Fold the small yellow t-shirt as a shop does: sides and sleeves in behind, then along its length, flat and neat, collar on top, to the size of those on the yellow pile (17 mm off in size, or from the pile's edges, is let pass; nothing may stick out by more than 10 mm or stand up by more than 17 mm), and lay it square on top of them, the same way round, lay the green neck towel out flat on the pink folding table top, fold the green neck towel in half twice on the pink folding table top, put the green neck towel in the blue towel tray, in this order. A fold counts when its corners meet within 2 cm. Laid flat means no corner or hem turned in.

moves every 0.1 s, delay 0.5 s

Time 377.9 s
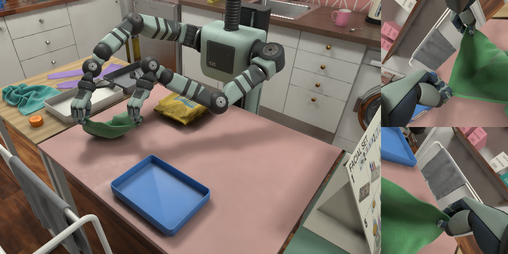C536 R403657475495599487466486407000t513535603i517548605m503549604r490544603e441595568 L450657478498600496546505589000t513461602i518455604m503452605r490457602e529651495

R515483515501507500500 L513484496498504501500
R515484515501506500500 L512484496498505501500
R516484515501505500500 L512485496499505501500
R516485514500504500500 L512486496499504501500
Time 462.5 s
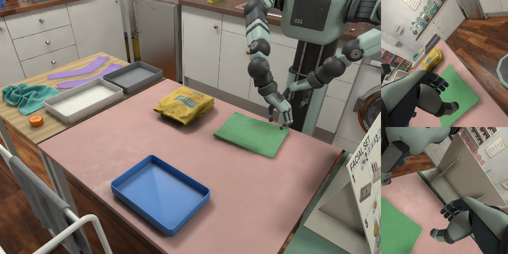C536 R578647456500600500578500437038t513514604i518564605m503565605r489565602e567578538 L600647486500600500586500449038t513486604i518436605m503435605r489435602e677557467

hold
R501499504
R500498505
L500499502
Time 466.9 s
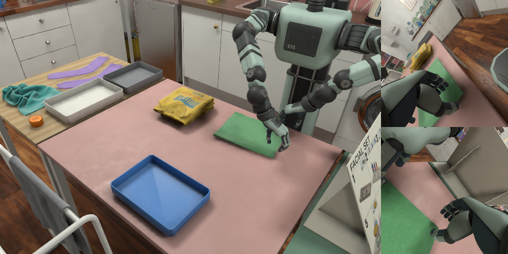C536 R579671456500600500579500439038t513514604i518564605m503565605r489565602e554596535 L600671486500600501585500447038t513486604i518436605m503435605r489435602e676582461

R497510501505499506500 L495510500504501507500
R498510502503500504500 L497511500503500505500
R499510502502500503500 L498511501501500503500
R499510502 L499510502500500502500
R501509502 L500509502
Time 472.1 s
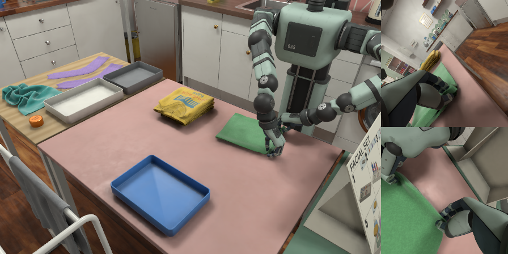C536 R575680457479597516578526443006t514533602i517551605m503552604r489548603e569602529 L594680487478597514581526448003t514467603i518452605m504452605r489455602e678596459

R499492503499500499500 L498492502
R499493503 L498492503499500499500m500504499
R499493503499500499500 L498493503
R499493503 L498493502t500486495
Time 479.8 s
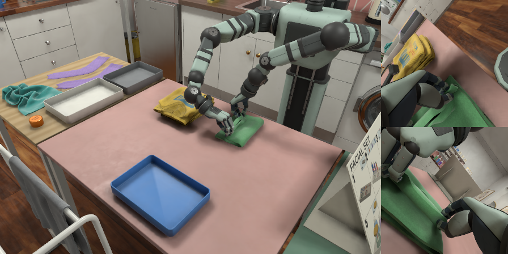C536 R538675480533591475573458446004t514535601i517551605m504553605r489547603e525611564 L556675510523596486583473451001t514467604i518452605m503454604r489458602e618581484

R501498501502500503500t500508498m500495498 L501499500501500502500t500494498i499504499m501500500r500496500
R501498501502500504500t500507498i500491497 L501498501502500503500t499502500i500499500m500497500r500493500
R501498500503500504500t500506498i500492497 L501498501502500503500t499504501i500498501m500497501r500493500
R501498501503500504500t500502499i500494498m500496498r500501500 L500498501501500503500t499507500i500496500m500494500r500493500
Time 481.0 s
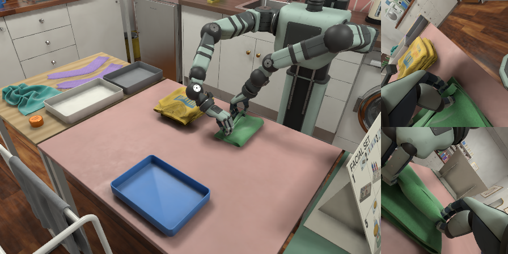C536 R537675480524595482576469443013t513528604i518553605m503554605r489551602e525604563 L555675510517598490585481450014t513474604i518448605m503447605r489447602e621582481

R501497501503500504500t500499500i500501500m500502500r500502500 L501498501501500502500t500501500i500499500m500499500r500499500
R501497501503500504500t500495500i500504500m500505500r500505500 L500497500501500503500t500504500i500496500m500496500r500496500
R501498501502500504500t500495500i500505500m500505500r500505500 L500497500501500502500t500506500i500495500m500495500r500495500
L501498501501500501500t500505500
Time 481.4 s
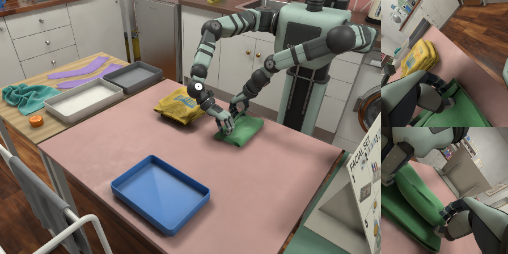C536 R536674481519597486578476442023t513521604i518557605m503557605r489557602e525601562 L554674511513599492585485450021t513477604i518444605m503444605r489443602e622583479

hold
hold
hold
R501499500501500501500 L501499501t500501500i500499500m500499500r500499500
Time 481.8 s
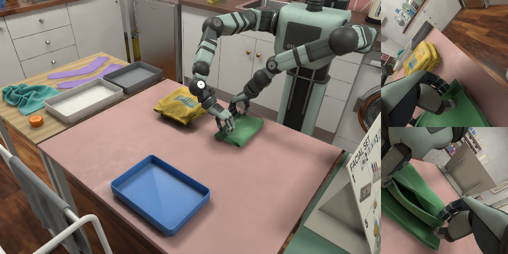C536 R536674481514598489579482441027t512520604i518559605m503559605r489560602e526598560 L554674511510599494586488450025t512480604i518442605m503442605r489441602e623583478

R502499500502500502500 L501498501
R502500500502500502500 L500497501500500501500t500502500i500499500m500499500r500499500
R501501501502500502500 L500497501501500501500i500499500m500499500r500499500
R501501501502500503500 L500497501501500501500i500499500m500499500r500499500
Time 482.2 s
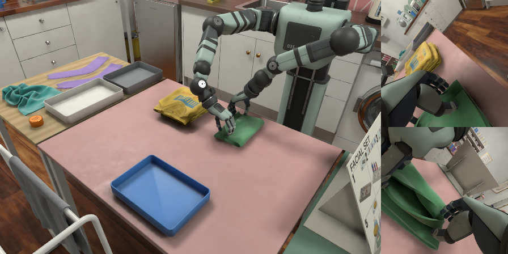C536 R536674481512599490579484441036t512516604i518564605m503564605r489564602e526597560 L554673511509599495586489449035t512484604i518437605m503437605r489436602e624583478

R501500501502500503500 L500497501i500499500m500499500r500498500
R502500501502500503500 L501497501500500502500i500499500
R501500501502500503500 L501496501501500502500
R500500502502500503500 L501496500
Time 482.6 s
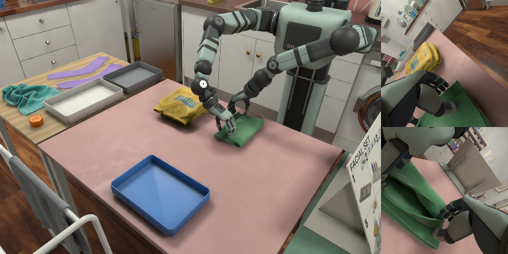C536 R536674481510599493580488441036t512516604i518564605m503564605r489564602e527597559 L554673511508600495586490449037t512486604i518436605m503436605r489435602e624583478

R498501502502500503500 L501496499501500501500
R496501504502500503500 L502495500501500502500
R493501507502500503500 L502495500501500502500
R492500508 L502496500501500502500
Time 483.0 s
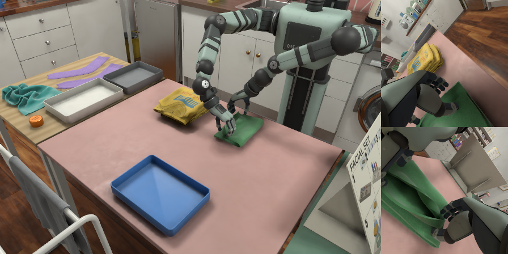C536 R535674481505600496580493440036t512516604i518564605m503564605r489564602e528595557 L553671512506600496586492449039t512486604i518435605m503435605r489434602e625583477

R492500508501500501500 L502497500
R492500507 L502497499501500501500
R492500506 L502497499501500502500
R493500506 L502498500
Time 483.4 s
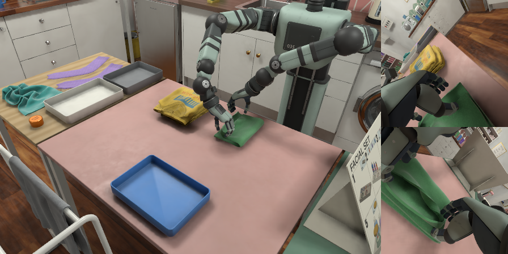C536 R534675482502600499580498440036t512516604i518564605m503564605r489564602e529594557 L554670511505600497586495449039t512486604i518435605m503435605r489434602e626582477

R494500506i500499500 L502498500500500501500
R494499506
R494499505i499499500 L501499500501500501500
R495500504 L502499500
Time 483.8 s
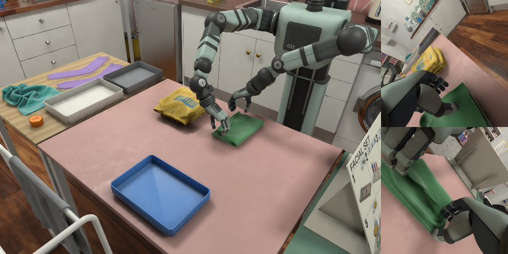C536 R529675485500600500580500440036t512516604i518564605m503564605r489564602e528593558 L554669511503600499586497449039t512486604i518435605m503435605r489434602e628582475

R497500504 L502499500
R499499503i500499500
hold
hold
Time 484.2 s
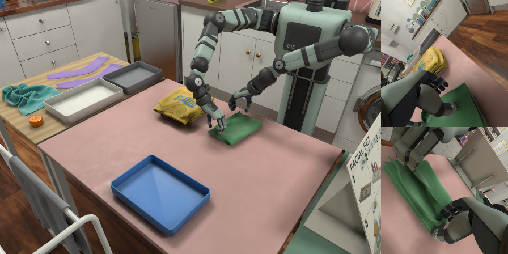C536 R526675488500600500580500440036t512515604i518564605m503564605r489564602e527593560 L554668511501600500586499449039t512486604i518435605m503435605r489434602e629582474

hold
R502499500500501500500 L499501497500505500500i500501500m500501500r500501500
R502499500500503500500i500499499 L498502493500510500500t500498500i500502500r500502500
R502500500500505500500 L497503492499512500500t501496500
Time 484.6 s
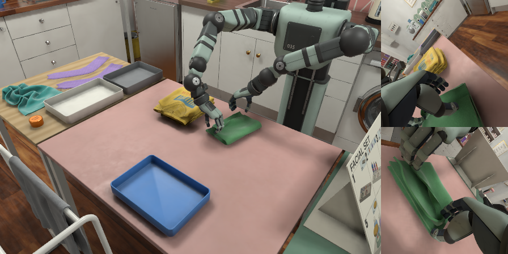C536 R524676489500600500580500440036t512515604i517564605m503564605r489564602e527593560 L554668511501600500586500449039t512486604i518435605m503435605r489434602e629582474

R503499500500505500500i500499500r500499500 L497505491499512499500t501491499i500505499m500502499r500503500
R503499501500505501500t500501500m500499500 L497507493499511499500t500499500i500501500m500501500
R503499501500506501500 L498508495499510499500m500501500
R503499500500506500500t501504500i500499500r500496500e497505504 L499510496498507498500
R503499500500506500500t500501500m500499500r500499500 L500510498498505498500
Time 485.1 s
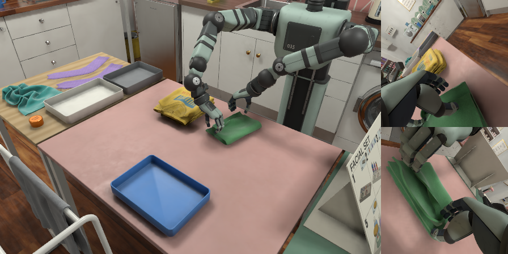C536 R525676489500600500578500438035t512515604i517563605m503564605r489564602e526593561 L553669509501600500581499441037t512486604i518436605m503435605r489435602e628583475

R502500501500505500500t500502500i500499500r500497500 L501510499498503498500
R502499501500504500500t500499500i500501500m500499500r500501500 L501509499
L501505500
L501501500499500500500
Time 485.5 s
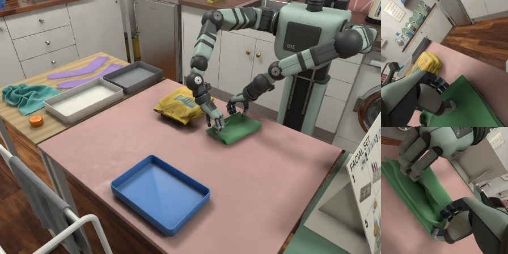C536 R525676489500600500573500432034t512516604i517562605m503563605r489563602e525592563 L552672506502600498571497430032t513482604i518438605m503437605r489437603e625585476

hold
L501499500500500500500
hold
Rt500501500i500499500m500499500r500499500 Lt500499500i500501500m500501500
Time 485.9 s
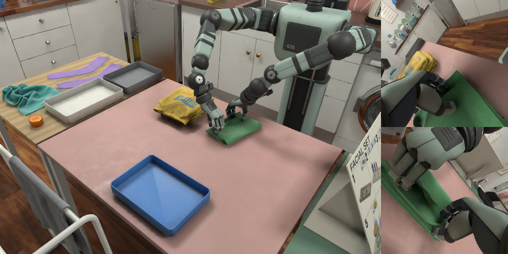C536 R526676489500600500567500426032t513517604i517561605m503562605r489561602e524593565 L551677505505600495567493426034t512484604i518437605m503437605r489437603e622587478

Rt500503500r500496500 L502500500499500499500t500497500i500503500r500504500
R502500500t500501500r500499500 L502501500498500498500t501492499i500505499m500502500r500505500
Rt500501500r500498500 L502500501498500498500t501487497i500508498m500503499r500505500
Rt500505499i500497500m500498500r500496500 L502500500t501488497i500507498m500504499r500504500
Rt501510498i500495499m500497499 Lt500493499r500503500
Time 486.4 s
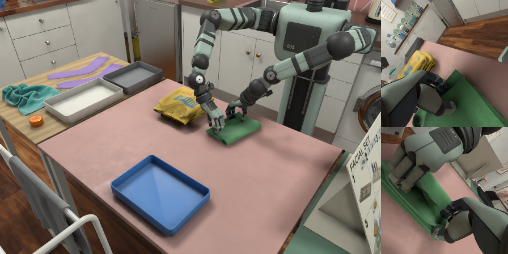C536 R526676489500600500567500426032t513517604i517562605m503562605r489562602e524593565 L551677505505600495567493426034t512484604i518437605m503437605r489437603e622587479

Rt501512498i500494499m500496499 Lt500500501i500501501r500503500
Rt501510498i500494499m500496499r500498500 Lt500503501i500499501m500501501
Rm500496500r500498500 Lt500505501i500498501m500500501r500500499
R501499500t500504499i500496500r500497500 Lt499506501i500497501m500500501r500498500
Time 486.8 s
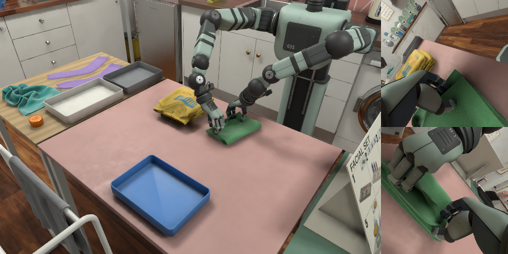C536 R526676489500600500568500426030t513518604i517560605m503561605r489560602e524593565 L552677505507599493567490426021t513475603i518444604m503439604r489442602e621586480

Rm500497500r500497500 L502499500t499506502i500497501r500496500
Rt499499501i500499500r500497500
Rt499497501r500497500
Rt499497501i500501500m500499500 L502500500t500500501i500501500m500502500r500501500
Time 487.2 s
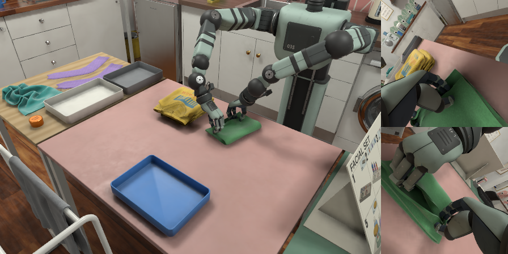C536 R526676489500600500568500426013t514530602i517554604m503557604r489555602e524593565 L552677505507599493567490426016t513472603i518445605m503442605r489445602e621586480

Rt500497501r500501500 Lt500499500
Rt500495501i500503501m500501500r500504500 L502500499
Rt500495501m500500501r500505500 Lt500499499i500501500m500501500r500502500
R502500500r500503500 Lm500502500r500501500
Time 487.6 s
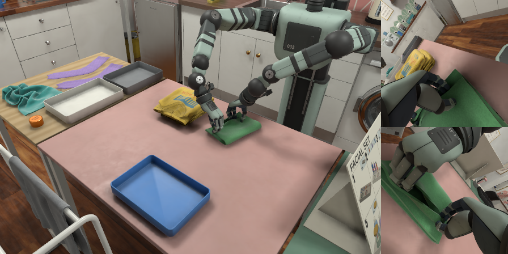C536 R526676488500600500568500426010t514531602i517552604m503555605r489552602e524593565 L552677505507599493567490426023t513478604i518443605m503441605r489442602e621586480

Rt500500501i500501501r500500501 L502499500t500498500i500502500r500502500e501504498
Rt500502500m500499499r500497500 L503499499t500498500m500501500r500503500
Rt500507499i500497500m500498499r500495500 Lt501493499i500504499m500501500r500505500
Rt501512496i500494498m500495498r500495500 Lt501488497i500507498m500503499r500505500
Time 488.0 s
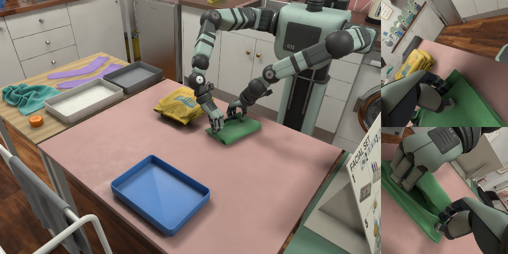C536 R526676488500600500568500426015t513526604i517553604m503555605r489553602e524593565 L552677504507599493567490426022t513478605i518444605m503443605r489443602e621586480

Rt501512497i500494498 L502499500t501488496i500507498m500504499r500504500
Ri500495498r500497500 L502499499t501491497i500506499r500503500
Lm500503499
Ri500496499m500497499 L502500499r500502500
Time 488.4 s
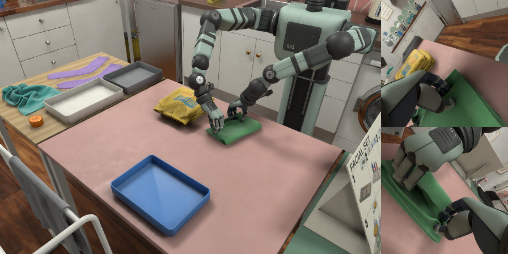C536 R526676488500600500568500426017t513525604i517554605m503555606r489554603e524593565 L552677504507599493567490426019t513476604i518445605m503444605r489445602e622587479

Rt499506498r500499500 L503500499t500496499i499503499
Rm500497500 Lm500502500r500502500
R502499500i500496499r500499500 L502499499i500504499
Rm500496500 L502499498t501495499i500504499
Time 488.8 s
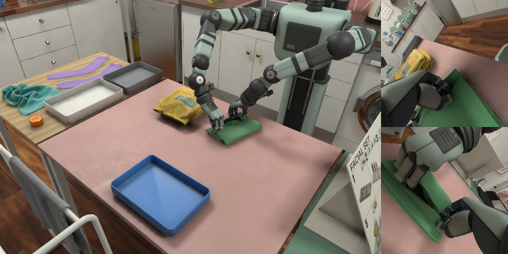C536 R526676488500600500568500426005t514533603i517550604m503552604r489549602e524593565 L553677504507599493567490426003t514466602i518451604m503448604r489450602e622587479

Rt499506498r500499500 Lr500501500
Rt499507498i500495499m501496499r500499500 Li500505499m500502500r500501500
Lt500495498m500503499r500502500
Rr500499500 L502500500t500494498
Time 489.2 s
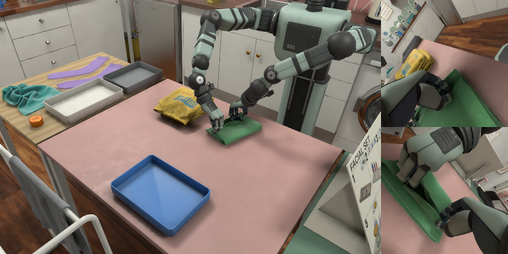C536 R526676488500600500568500426005t514533603i518549604m503552604r489547602e524593565 L553677503507599493567490426002t513465602i517452604m503449604r489452602e622587478

Rt499508497i499495498m500496498r500498500 Li499506498m500503499
hold
Lr500501500
R501499501499501500500 L501499500t501493498
R501499501498501499500 L501497501499500500500
R500498501498500498500 L501495502m500503499
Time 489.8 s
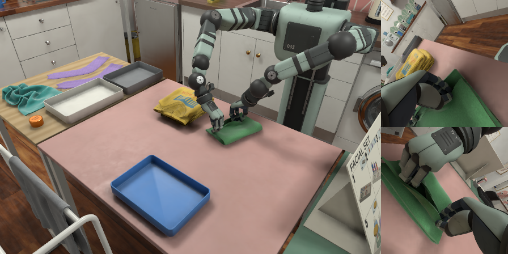C536 R526676488500600500568500426003t515534603i518548604m503550605r489545602e524593565 L554677503507599493567490426001t513465602i518452605m503450604r489454603e623587478

R501497502497500497500 L500495502499501499500r500501499
R501496501496501497500 L500494502499501499500i500507498
R501496501496501497500 L500494502498501499500t501493497
R500496501496501497500 L500493502498501499500r500501500
R501496501496501496500 L500493502499501499500t501492497m500503499
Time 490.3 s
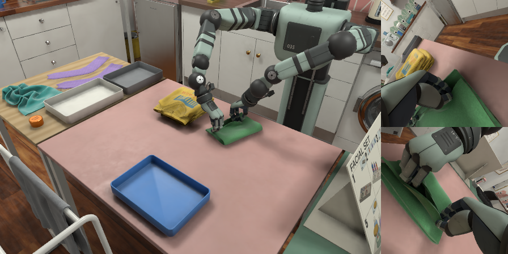C536 R526676488501600498567498426003t514534603i517548604m503550605r489544602e523593566 L554676503507599492567489427001t513465603i517452605m503451605r489455603e622586478

R501497501496501496500 L500494502499501499500
R501497501496501497500 L500494502499501499500
R501497502496501497500 L501494502499501499500
R501497502497501497500 L501495502
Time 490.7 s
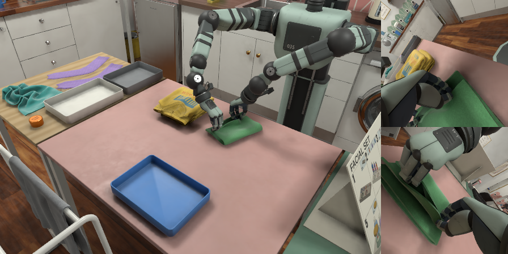C536 R526675488505600494566492425002t514534603i517548604m503550605r489544602e522594569 L553675503509599490566487426001t513465603i517452605m503451605r489456602e622584480

L501497501499500499500
R502498500499500500500 L501498500
hold
hold
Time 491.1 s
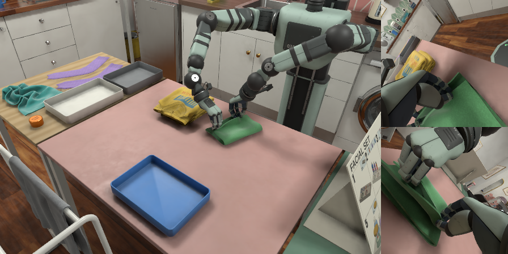C536 R526673489511598487564483425002t514534603i517548604m503550605r489544602e520597573 L553672504511599488564484425001t513465603i517452605m503452605r489457602e620581482

R501499501499500499500 L500499502499501500500
L499499503498501499500
R500500501499501499500 L498500504497500498500
R501500501499501499500 L498500505497500498500
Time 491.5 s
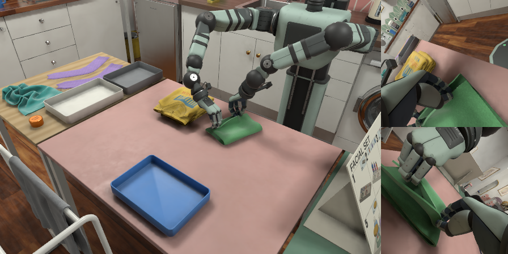C536 R526673489513598484563479425002t514534603i517548604m503550605r489544602e519597574 L552671505512598487564482425001t513465603i517452605m503452605r489457602e620581483

R501500501498501499500 L498500505497501498500
R501499501498501499500 L498500505497501497500
R501499501498501499500 L497501505497501497500
R501500501 L497501505496501497500
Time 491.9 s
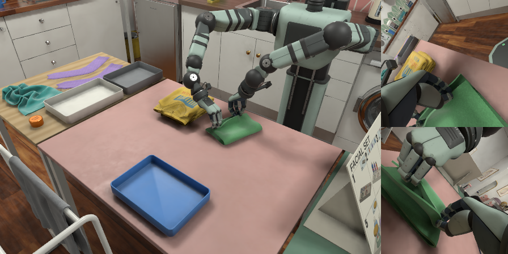C536 R526673489514598483563478426002t514534603i517548604m503550604r489544602e519598575 L552671505513598485563480425001t513465603i517452605m503452605r489457602e618580485

R501500501499500499500 L498502505496500497500
R501500501498500498500 L498502505496500497500
R501500501498501498500 L498503505496501498500
L498504504496501498500
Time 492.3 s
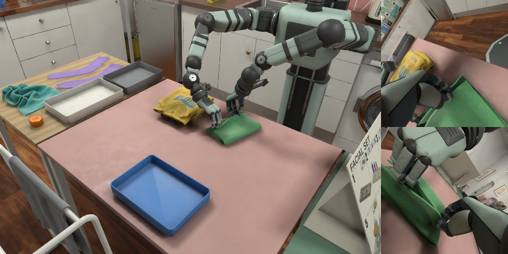C536 R526673489516597481561475425002t514534603i517548604m503550604r489544602e518599576 L550671507516597481562475425001t513465603i517453605m503452605r489457602e615580488

R501499501499501500500 L499504504497500498500
R501500501499500499500 L500504504497500498500
R501500501499500499500 L499503502497501498500
L500503502498501498500
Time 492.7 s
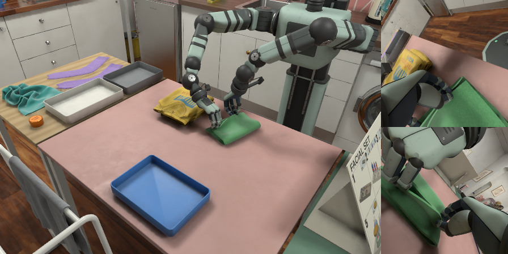C536 R526673489518596478560471426002t514534603i517548604m503549604r489544602e518601578 L549672509521594474559467427001t513465603i517453605m503452605r489457602e610581495

L501501502499500499500
hold
L501499500i500507497
hold
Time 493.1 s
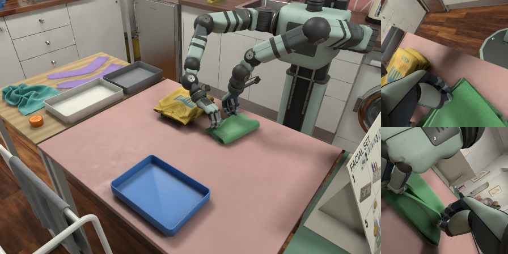C536 R526673489519595476559470425002t514534603i517548604m503549604r489544602e518601578 L548674511524592469558461428000t513465603i517453605m503452604r489457602e607582500

hold
L501500501
R501500501 L501501502499500499500
L500501503
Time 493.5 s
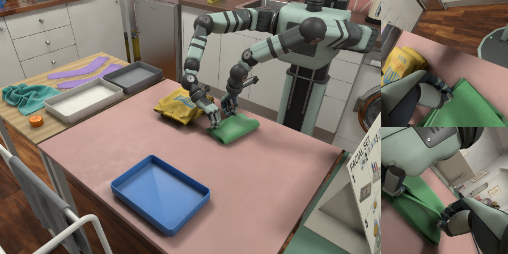C536 R525673490519595476559469425002t514534603i517548604m503549604r489544602e518601579 L547675511525591468557459428000t513465603i517453605m503452604r489457602e606582501

R501500501 L499501503498500499500
L500501502
R501500501 L501501502499500499500
hold
hold
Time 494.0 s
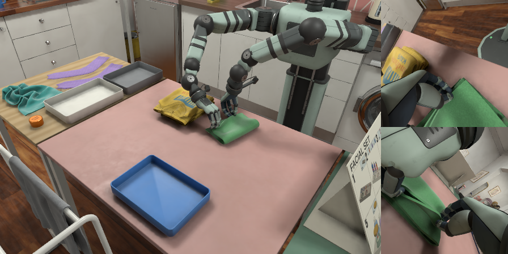C536 R525674490519595476559469425002t514534603i517548604m503549604r489544602e518601579 L547675511526591467556458429000t514465603i518453605m503452605r489457602e605583502

hold
R501499500501500501500
R501498501502500502500t500507498i500495499
R501498501503500503500t500506498m500497499
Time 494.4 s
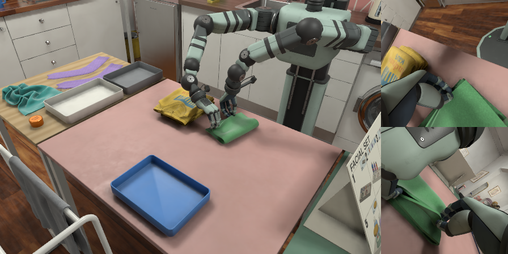C536 R525674490519595476559469425002t514534603i517548604m503549604r489544602e518602579 L546676512527590466556456429000t514465603i518453605m503452605r489457602e604584504

R501498501503500503500t500505498i500496499
R501498500503500502500t499503499i500498499m500499500r500502500
R501498501503500502500t499498500i500501500m500501500r500505500
R500498501503500502500t499492501i500506501m500505501r500510500
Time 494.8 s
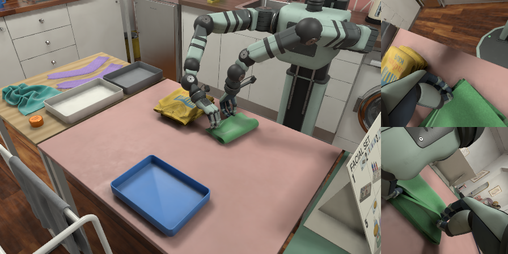C536 R525674490518596477559471425002t514534603i517548604m503549604r489544602e518601578 L546676512527590466556456429000t514465603i518453605m503452605r489457602e604584504

R501497501503500503500t499494501i500503500m500502500r500506500
R501497501503500503500t499491501i500506500m501505500r500507500
R501498501503500502500t499497500i500502500m501501500r500502500
R500498502503500502500t500495500i500505500m500504500r500504500
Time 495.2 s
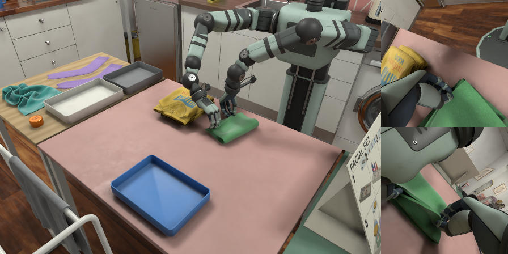C536 R525674490515597481560476424003t514533603i518548605m503549605r489545602e518599577 L546676512527590466556456429000t514465603i518453605m503452605r489457602e604584504

R500497502503500503500t500499500i500502500m500501500r500502500
R501497501503500503500t500495500i500505500m500504500r500505500
R501497501503500502500t500498500i500502500m500502500r500502500
R501497501503500502500t500495500i500505500m500505500r500505500
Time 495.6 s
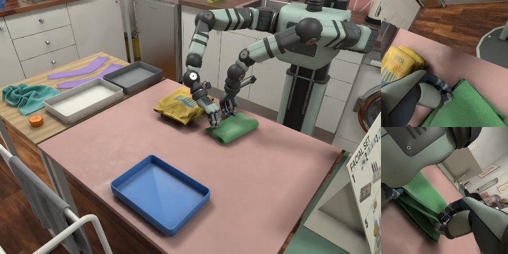C536 R524673491511598486561482423017t513525604i518554605m504554605r489554602e519596575 L546676512527590466556456429001t514465603i518453605m503452605r489457602e604584504

R500497502502500502500t500493500i500507500m500507500r500507500
R501498501501500502500t500492500i500507500m500508500r500507500
Rm500505500r500505500
hold
